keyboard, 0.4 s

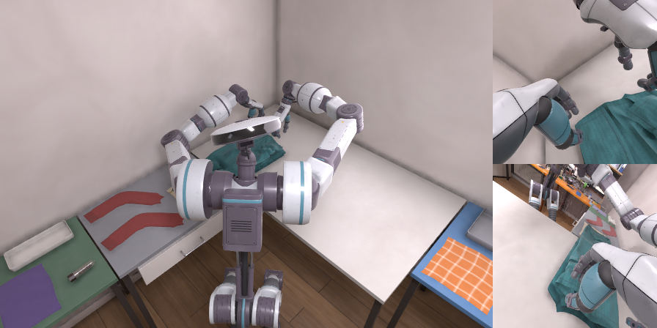R 140 1155 1557, 4 100 2, -74 4 -67, 36, tips 22 30 153, 29 87 155, 6 86 154. L -5 1158 1681, -5 100 -4, -74 -6 -67, 36, tips 21 -30 153, 30 -86 155, 6 -86 155. Base. Camera 1292, -3 66 75, 100 5 0

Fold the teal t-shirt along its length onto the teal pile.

R> a11 f32 s18 k3 j3 L> d5 f31 w11 k1 j1 x1
